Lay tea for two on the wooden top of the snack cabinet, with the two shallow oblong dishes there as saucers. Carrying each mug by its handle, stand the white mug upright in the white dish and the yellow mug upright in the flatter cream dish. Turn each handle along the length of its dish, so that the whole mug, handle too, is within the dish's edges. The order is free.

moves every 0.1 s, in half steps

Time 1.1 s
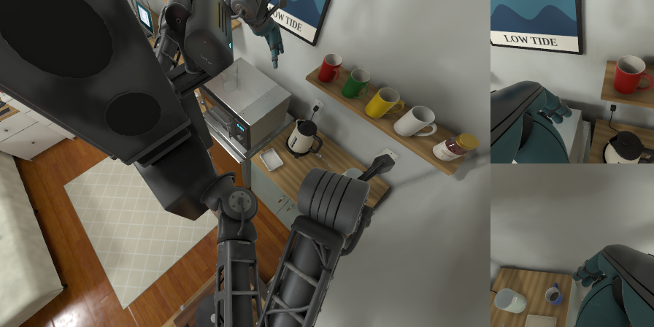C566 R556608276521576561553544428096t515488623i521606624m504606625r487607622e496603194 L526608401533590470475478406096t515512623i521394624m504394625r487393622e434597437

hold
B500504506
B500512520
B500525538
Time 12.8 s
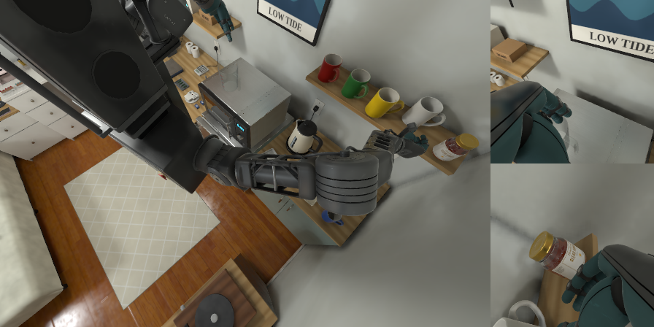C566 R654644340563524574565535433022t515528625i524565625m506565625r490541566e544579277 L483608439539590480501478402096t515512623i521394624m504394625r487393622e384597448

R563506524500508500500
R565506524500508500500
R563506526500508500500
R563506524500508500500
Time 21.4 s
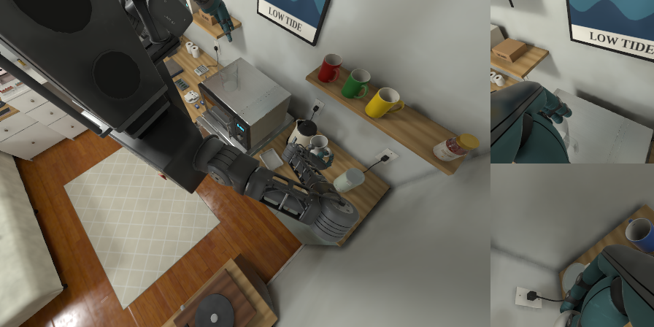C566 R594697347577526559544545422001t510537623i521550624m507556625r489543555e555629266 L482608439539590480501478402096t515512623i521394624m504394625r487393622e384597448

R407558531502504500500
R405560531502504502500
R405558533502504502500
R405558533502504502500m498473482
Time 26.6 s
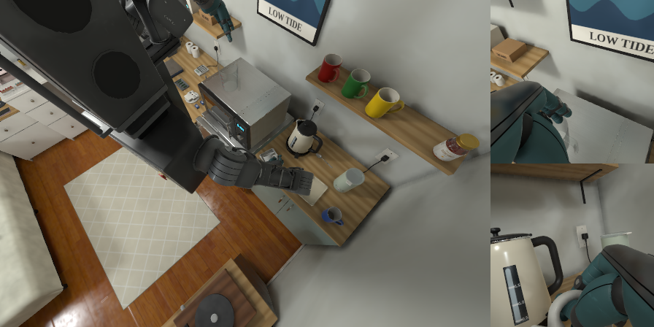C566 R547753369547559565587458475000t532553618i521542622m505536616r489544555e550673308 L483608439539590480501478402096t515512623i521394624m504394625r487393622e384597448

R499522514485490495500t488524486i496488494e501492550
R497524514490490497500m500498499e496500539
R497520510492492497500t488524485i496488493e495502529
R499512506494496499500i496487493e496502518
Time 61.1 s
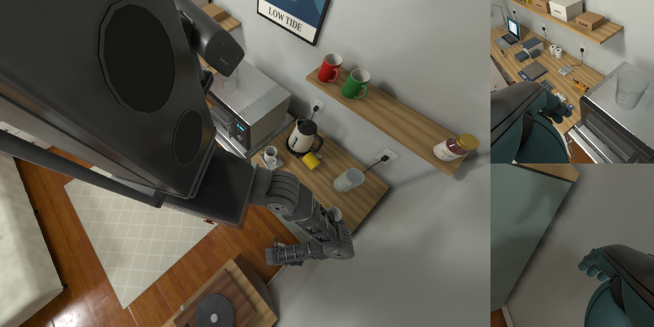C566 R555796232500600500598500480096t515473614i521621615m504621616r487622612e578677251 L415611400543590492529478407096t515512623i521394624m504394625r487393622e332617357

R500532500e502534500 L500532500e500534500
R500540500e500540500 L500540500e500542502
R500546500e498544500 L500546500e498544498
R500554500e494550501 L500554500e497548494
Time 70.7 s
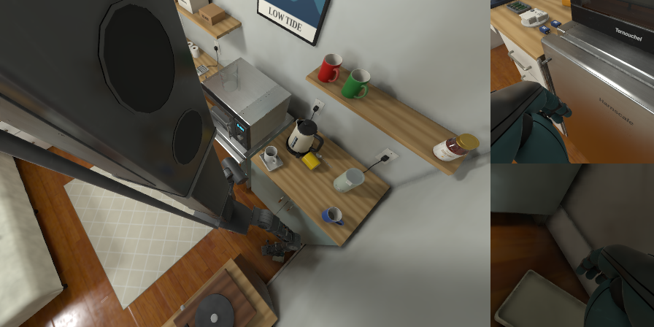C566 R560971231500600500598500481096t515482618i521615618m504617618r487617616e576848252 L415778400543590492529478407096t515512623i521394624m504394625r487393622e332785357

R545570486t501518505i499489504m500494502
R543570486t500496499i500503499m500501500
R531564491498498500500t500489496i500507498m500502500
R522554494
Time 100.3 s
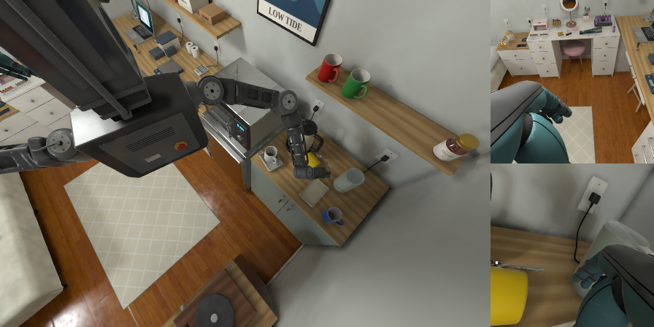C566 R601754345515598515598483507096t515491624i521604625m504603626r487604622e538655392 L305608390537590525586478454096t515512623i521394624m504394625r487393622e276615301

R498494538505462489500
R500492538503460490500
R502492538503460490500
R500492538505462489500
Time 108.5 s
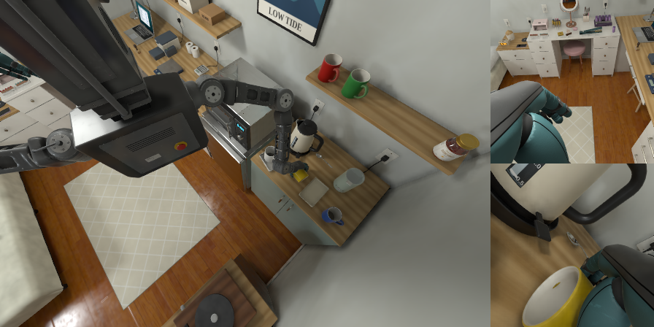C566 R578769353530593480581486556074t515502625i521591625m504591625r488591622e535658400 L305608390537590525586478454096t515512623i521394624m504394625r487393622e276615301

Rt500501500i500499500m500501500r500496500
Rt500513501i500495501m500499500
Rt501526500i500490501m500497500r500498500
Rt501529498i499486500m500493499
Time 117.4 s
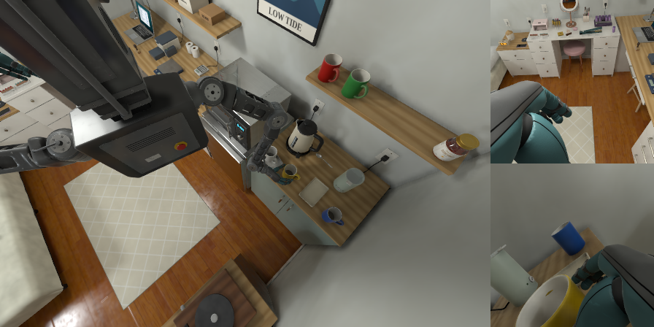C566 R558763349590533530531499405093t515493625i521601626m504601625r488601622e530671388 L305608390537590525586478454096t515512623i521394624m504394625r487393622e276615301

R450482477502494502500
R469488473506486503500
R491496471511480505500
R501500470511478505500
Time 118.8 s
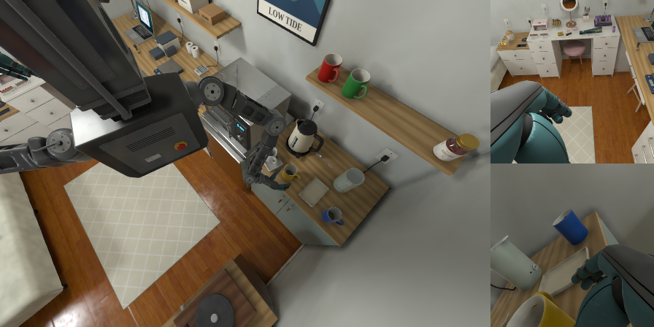C566 R553761341580533551550511414093t515493625i521601626m504601625r488601622e528674380 L305608390537590525586478454096t515512623i521394624m504394625r487393622e276615301

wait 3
Rt500499500i501501500r500496500
Rt500497499i502503499m501502500r500474497
Rt500496499i502504499m502504500r501449478
Rt500496499i502504499m502505500r502449454
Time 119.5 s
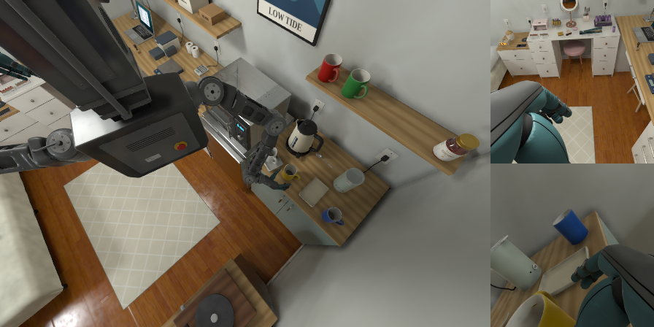C566 R553761341580533551550511414096t515490624i523604625m505603625r488569616e528674380 L305608390537590525586478454096t515512623i521394624m504394625r487393622e276615301

Rr502470454
hold
hold
Rr500500494
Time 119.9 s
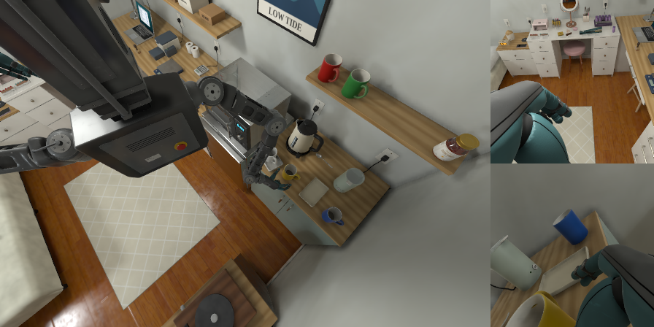C566 R553761341580533551550511414096t515488623i524606624m506606625r490540570e528674380 L305608390537590525586478454096t515512623i521394624m504394625r487393622e276615301

R500500498500498500500t500509501i500491501m500490500
R501500494502494502500t500512501i500488501m500488500
R503500490504492502500t500515501i500487500m500488500
R503500490504492502500t500512500i500489500m500488500
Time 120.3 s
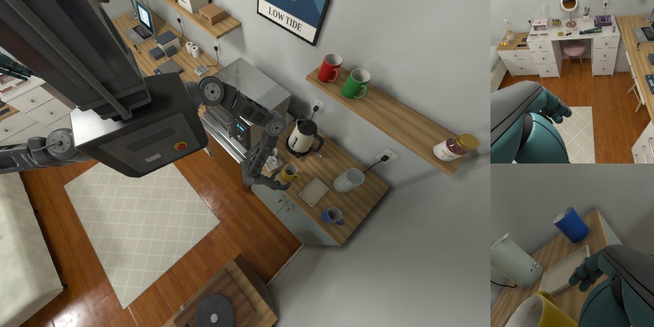C566 R553761341578533554553512416079t515500624i524593625m506594625r490540566e528674379 L305608390537590525586478454096t515512623i521394624m504394625r487393622e276615301

R503500490504492504500t500513500i500488500m500488500
R503502488504488504500t500513500i500488500m500488500
R504502483506486503500t500512500i500488500m500488500
R504500482506486503500t500510500i500488500m500488500
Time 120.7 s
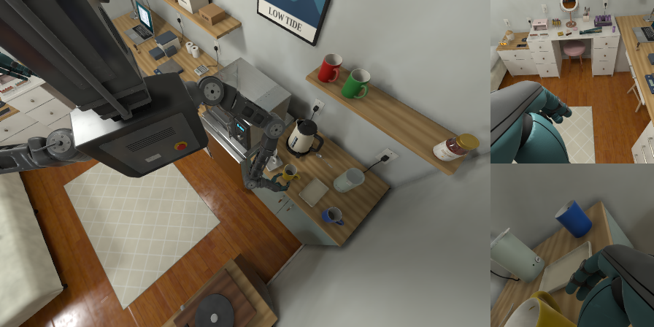C566 R553762339573533561559516421047t515516624i524578625m506579625r490540566e527675376 L305608390537590525586478454096t515512623i521394624m504394625r487393622e276615301

R506500481506486503500t500509500i500488500m500488500
R506500483506486503500t500509500i500495500m500495500
R504502483506486503500t500503500i500495500m500495500
R504502483506486503500t500504500
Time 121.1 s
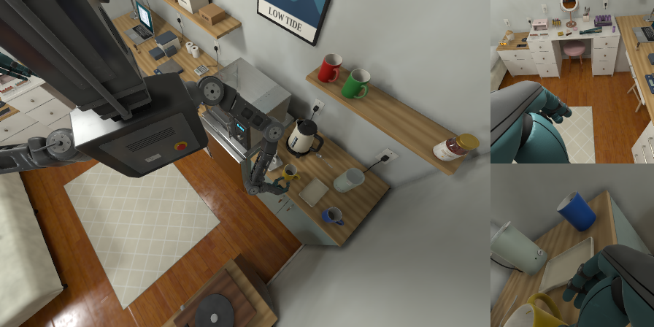C566 R554762336566531569566521428027t515526625i524567626m506568625r490540566e526677372 L305608390537590525586478454096t515512623i521394624m504394625r487393622e276615301

R504502483506486503500t500505499i500496499m500496499
R504500482506486503500t500502500i500499500m500499500
R504500483506486503500
R504500482506486503500i500501500
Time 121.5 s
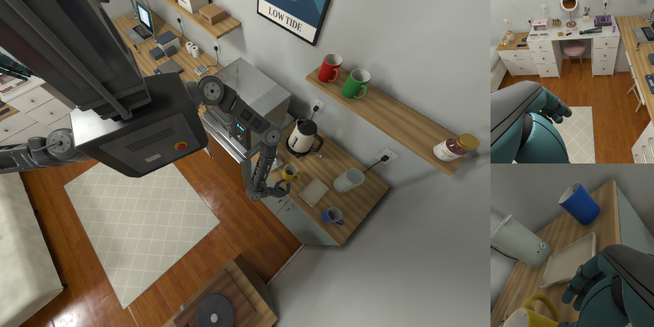C566 R555762333559530575571525435021t515529624i524564625m506565625r490540566e523678368 L305608390537590525586478454096t515512623i521394624m504394625r487393622e276615301

R504502483508484503500
R506502483508486503500
R506500483506486503500
R505500485504488504500
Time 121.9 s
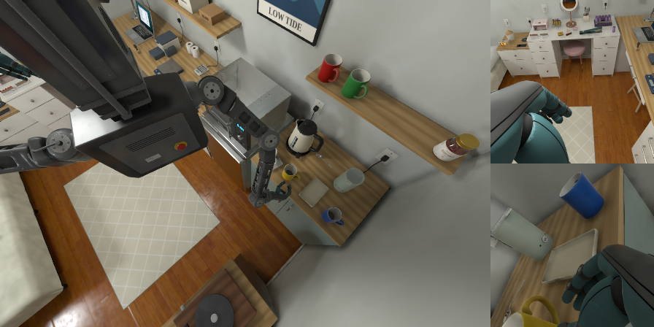C566 R556762330549527583577531445022t515528625i524565625m506566625r490540566e520680362 L305608390537590525586478454096t515512623i521394624m504394625r487393622e276615301

R503500488504488502500
R501502490504492502500
R501502492504494502500
R503500494502496502500
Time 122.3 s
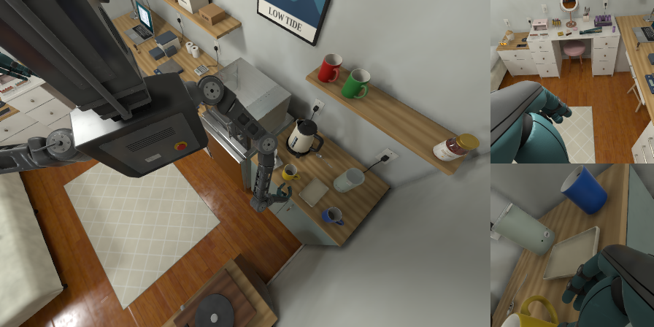C566 R556762328543525587580534451023t515528625i524565625m506566625r490540566e517681358 L305608390537590525586478454096t515512623i521394624m504394625r487393622e276615301

R504500496500496500500
R502500496500498500500
R500500498
hold
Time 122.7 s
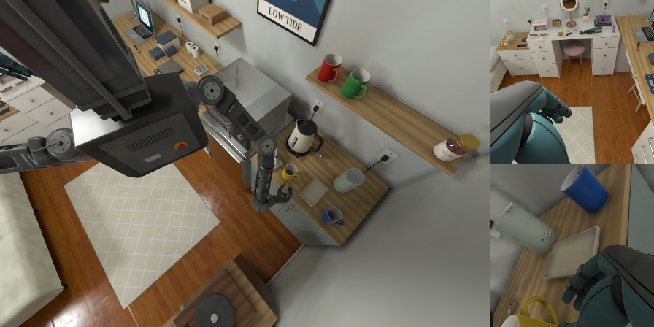C566 R556762327541524588581534452023t515528625i524565625m506566625r490540566e517681357 L305608390537590525586478454096t515512623i521394624m504394625r487393622e276615301

hold
R513502507
R527504513500498500500
R546506522
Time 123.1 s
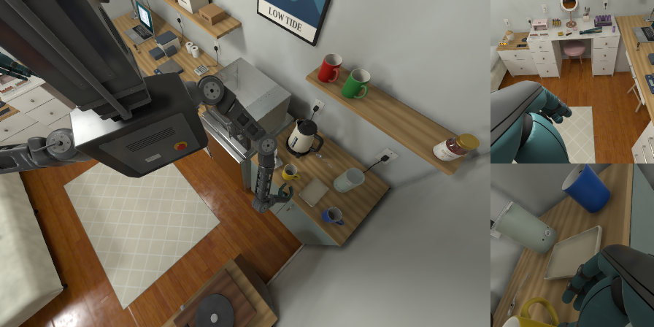C566 R558763328541524588581534453023t515528625i524565625m506566625r490540566e517681358 L304608390537590525586478454096t515512623i521394624m504394625r487393622e276615301

R552508523
R557508525
R555510527
R547512528
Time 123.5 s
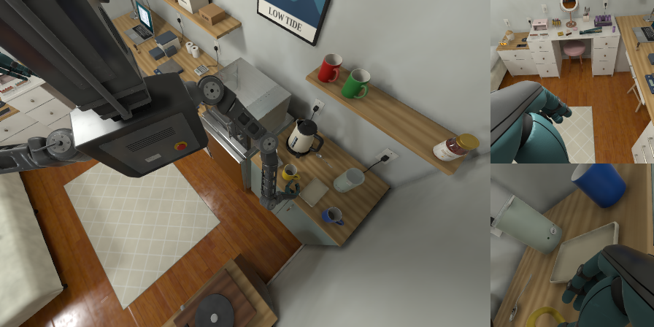C566 R569764333540524588581534453023t515528625i524565625m506566625r490540566e518681359 L305608390537590525586478454096t515512623i521394624m504394625r487393622e276615301

R537512529
R527510526500500500500
R520508524
R514508519
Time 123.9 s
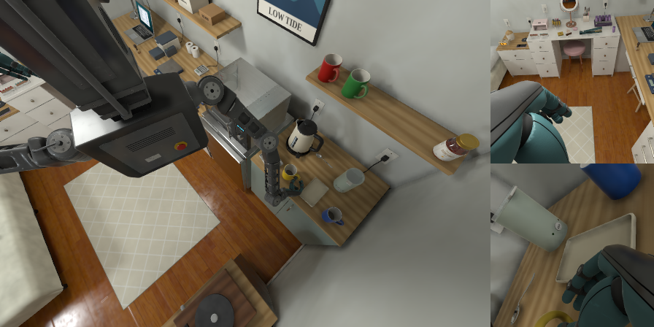C566 R575766338540524588582534454023t515528625i524565625m506566625r490540566e519681361 L305608390537590525586478454096t515512623i521394624m504394625r487393622e276615301

R510506515
R507502507
R502500504
hold
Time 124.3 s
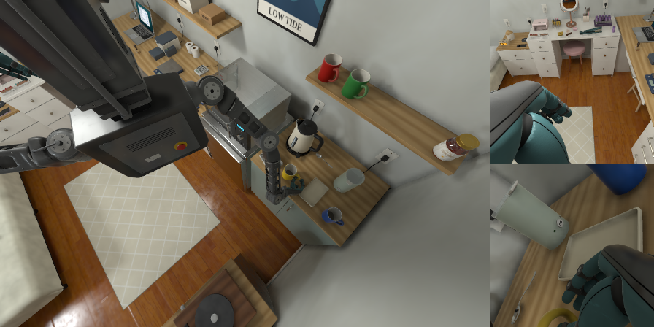C566 R577767341540524588582534453023t515528625i524565625m506566625r490540566e519681362 L305608390537590525586478454096t515512623i521394624m504394625r487393622e276615301

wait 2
Rt500506500i500496500m500495500
hold
R502500502t500506500i500496500m500495500
Rt500505500i500496500m500495500
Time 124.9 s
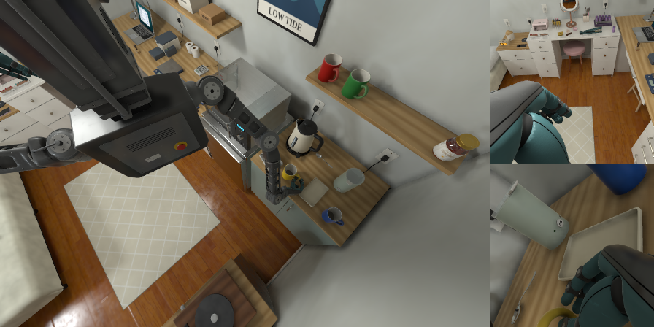C566 R577767341540524588582534453013t515533625i524561625m506561626r490540566e519681362 L305608390537590525586478454096t515512623i521394624m504394625r487393622e276615301

Rt500500499i500496501m500495500
R500500500t500500499i500496500m500494499
Ri500494500m500494500
Ri500494500m501500500
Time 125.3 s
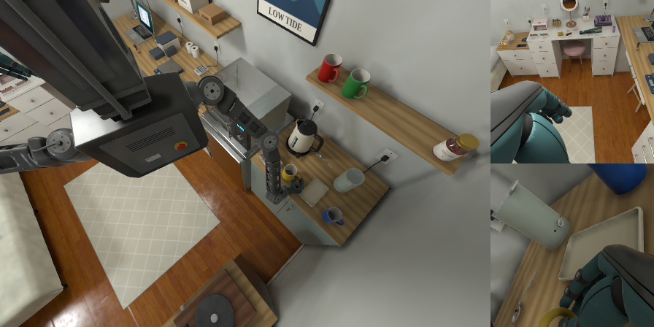C566 R577767341540524588582534453007t515533624i524556626m506555626r490540566e519681362 L305608390537590525586478454096t515512623i521394624m504394625r487393622e276615301

Rt500499500i500494499
Rt501515495i498494496m499492495r500501499
Rt503528489i496489494m498485493r500500497
Rt503526490i497490495m499488494
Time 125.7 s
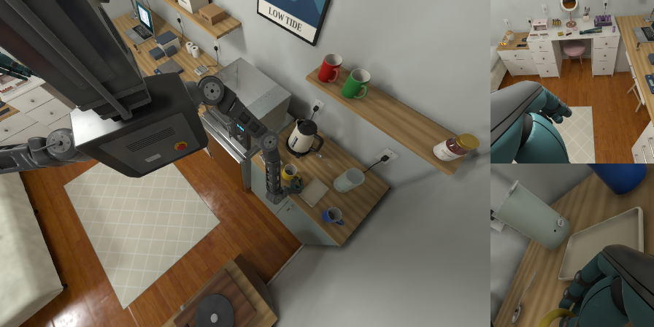C566 R577767341540524588582534453003t514535624i523553625m505554625r490540565e519681362 L305608390537590525586478454096t515512623i521394624m504394625r487393622e276615301

Rt505528488i497488495m500487493r500500497
Rt506531485i497485493m501485491r500500497
Rt506535482i497483492m500483490
Rt507538479i497480490m502481488r500501497
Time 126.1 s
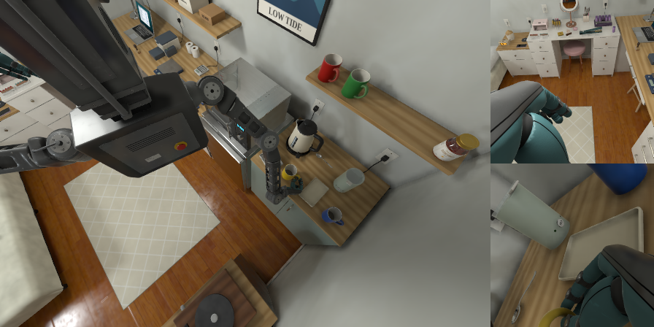C566 R577767341540524588582534453002t514536623i521554625m504553625r490540561e519681362 L305608390537590525586478454096t515512623i521394624m504394625r487393622e276615301

hold
Rm499481489r500501497
Rt506537479i496481490r500501497
hold
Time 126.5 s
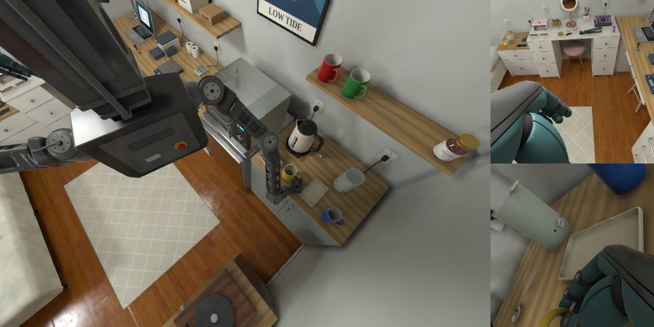C566 R577767341540524588582534453002t514536623i524553625m505554625r490542557e519681362 L305608390537590525586478454096t515512623i521394624m504394625r487393622e276615301

hold
Ri494483491m499481488r500501499
hold
hold
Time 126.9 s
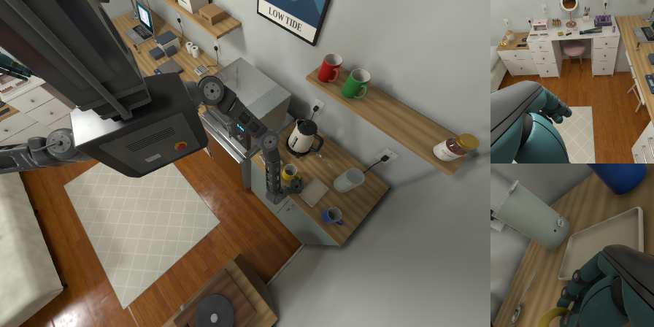C566 R577767341540524588582534453001t515536623i526552624m507554625r490543556e519681362 L305608390537590525586478454096t515512623i521394624m504394625r487393622e276615301

hold
R498494500502500504500
R498488500503502506500
R500482500505504508500
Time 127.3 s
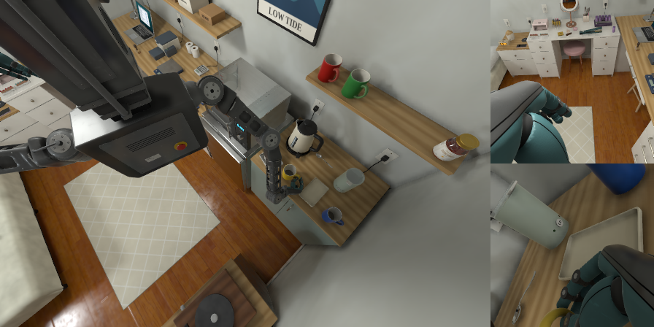C566 R577766341540524588581536453001t515536623i526551624m507554625r490543556e521680363 L304608390537590525586478454096t515512623i521394624m504394625r487393622e276615301

R500480500505506510500
R498480500505506510500
R498480500505506510500t508537479i493485492m497478486
R500484500505504508500
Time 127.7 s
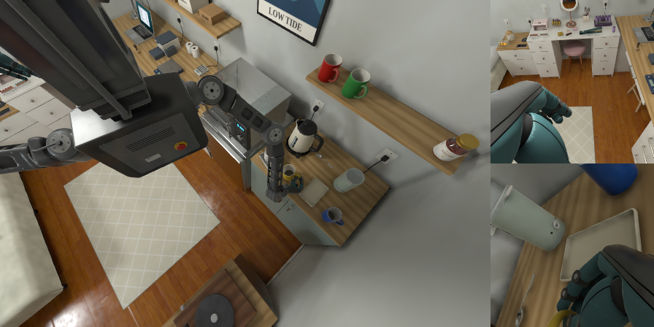C566 R576762341543524587575543450001t511537623i526550623m507557626r490543556e525676367 L304608390537590525586478454096t515512623i521394624m504394625r487393622e276615301

R500486500505502506500
Rt512536480m497475485
hold
R502500498500500502500t514536480i494488494m497474484
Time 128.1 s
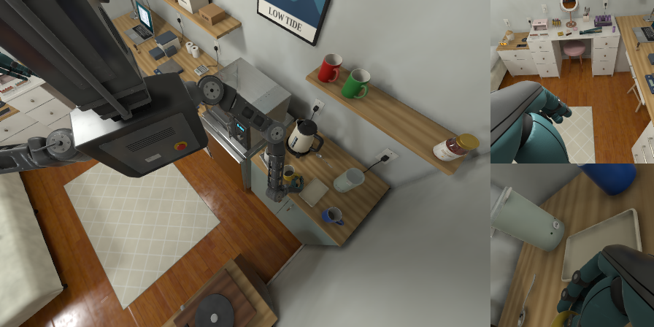C566 R576761341543524587574545451001t510537623i525549623m507557626r490543556e527674368 L304608390537590525586478454096t515512623i521394624m504394625r487393622e276615301

hold
R500498500t514537479
hold
hold
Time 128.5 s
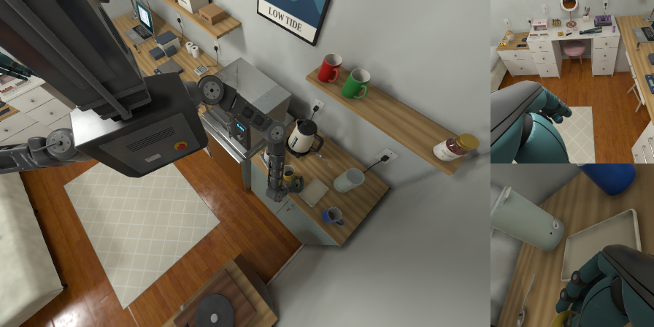C566 R576760341543524587574545450000t510537623i526548623m507557626r490543556e527674369 L304608390537590525586478454096t515512623i521394624m504394625r487393622e276615301

R502494500503500506500t515537479i493488493m497473483
R502488500505500512500
R502482500508500515500t516537478
R502482500508500515500
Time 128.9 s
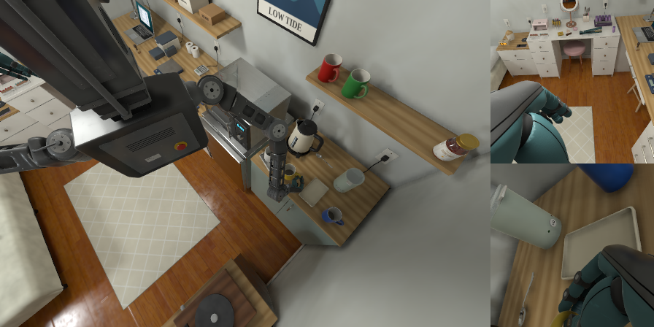C566 R576758341542524587571552452001t510537623i523550624m506557626r490543556e529672370 L305608390537590525586478454096t515512623i521394624m504394625r487393622e276615301

R503484494506506516500
R505488487505512512500t517537478
R506494481505522508500
R506498477502528504500
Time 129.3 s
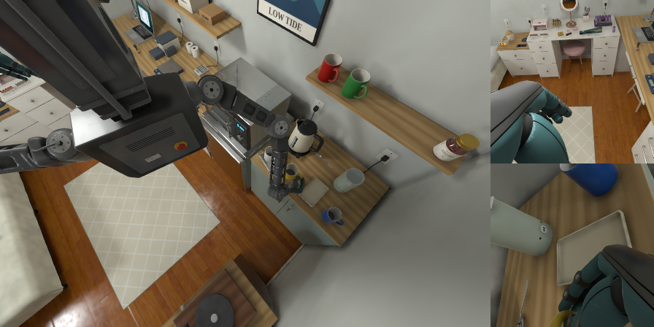C566 R578756337550525583562558446001t511537623i524550624m506557626r490543556e531669372 L304608390537590525586478454096t515512623i521394624m504394625r487393622e276615301

R508498477500532502500
R508500477500532502500
R508500477500532502500t518537478m498473482
R508500477500534502500
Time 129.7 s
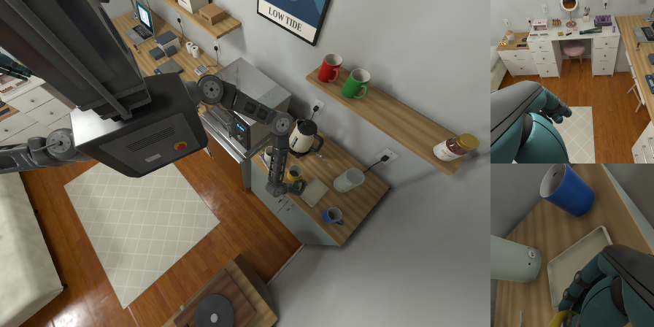C566 R580756332567526570548557433001t511537623i524551624m506557626r490543556e533667374 L304608390537590525586478454096t515512623i521394624m504394625r487393622e276615301

R506500479500534502500
R506500481502534500500
R504500482502532500500
R504500482500532502500
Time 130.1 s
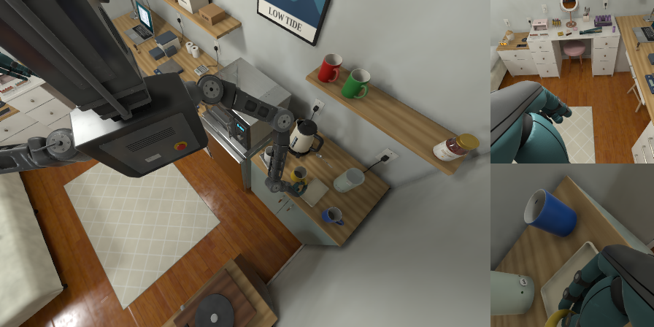C566 R581756328580525555534557425002t513537623i524551624m506556625r490543556e534664378 L304608390537590525586478454096t515512623i521394624m504394625r487393622e276615301

R506500483500532502500
R507500485500534502500
R507500487502534502500
R507500487502532500500
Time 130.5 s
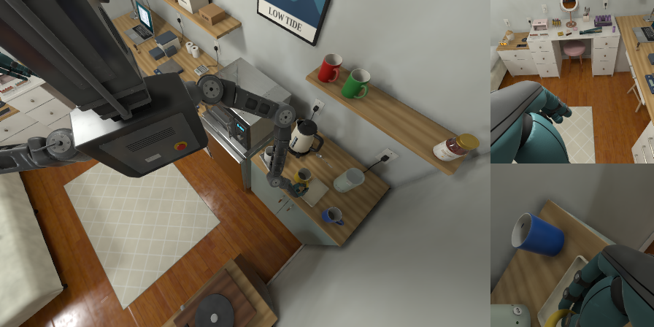C566 R583757324590526535515557419002t513537623i524552624m506556625r490543556e536661382 L304608390537590525586478454096t515512623i521394624m504394625r487393622e276615301

R507498487500532500500
R505500489500532502500
R507498493502534502500
R507500491502534500500
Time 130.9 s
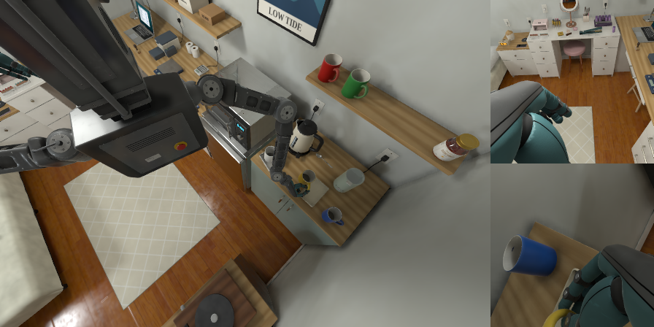C566 R584756321596526511494557418002t514537623i524552624m506556625r490543556e537659386 L304608390537590525586478454096t515512623i521394624m504394625r487393622e276615301

R507500491500534500500
R507500493500532500500t517538477i495483491m498474482
R508500497500532500500
R508500495500534500500
